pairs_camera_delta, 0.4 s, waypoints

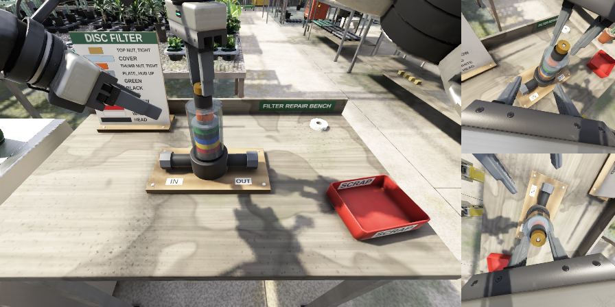R -54 -129 353, 0 72 69, -53 -58 61, 39. L -154 -87 331, 49 17 85, 71 48 -51, 65. Base. Head 0 43. Camera 391, 0 -73 -69

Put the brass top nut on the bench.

R: rotation rx=-0.4 ry=+37.3 rz=+35.1 | L: position x=+1 y=+0 z=+0 | base forward=+0 left=+0 turn_left=+0.0
